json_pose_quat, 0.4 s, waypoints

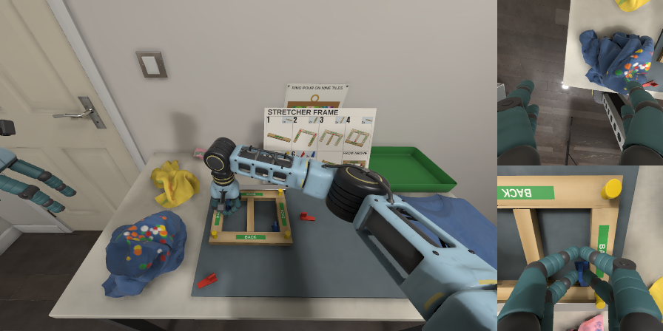R 498 6 856, 0 0 -100, 15 99 0, 0, tips 19 -7 130, 19 6 130, -19 10 131, -19 -9 132. L 399 373 1082, 0 0 -100, 0 -100 0, 112, tips 19 66 131, 19 -66 131, -19 -66 131, -19 66 131. Base. Camera 137 -10 1357, 74 -11 -66, -14 -99 0
{"right": {"position": [0.498, 0.006, 0.856], "rotation": [0.001, 0.074, 0.997, 0.000], "gripper": 0.000, "thumb": [0.019, -0.007, 0.130], "index": [0.019, 0.006, 0.130], "middle": [-0.019, 0.010, 0.131], "ring": [-0.019, -0.009, 0.132]}, "left": {"position": [0.399, 0.373, 1.082], "rotation": [0.000, 1.000, 0.000, -0.001], "gripper": 0.112, "thumb": [0.019, 0.066, 0.131], "index": [0.019, -0.066, 0.131], "middle": [-0.019, -0.066, 0.131], "ring": [-0.019, 0.066, 0.131]}, "base": [0.000, 0.000, 0.000]}

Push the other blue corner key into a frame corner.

{"right": {"position": [0.516, 0.005, 0.845], "rotation": [0.000, 0.074, 0.997, 0.000], "gripper": 0.001, "thumb": [0.019, -0.005, 0.130], "index": [0.019, 0.003, 0.129], "middle": [-0.019, 0.004, 0.129], "ring": [-0.019, -0.002, 0.129]}}
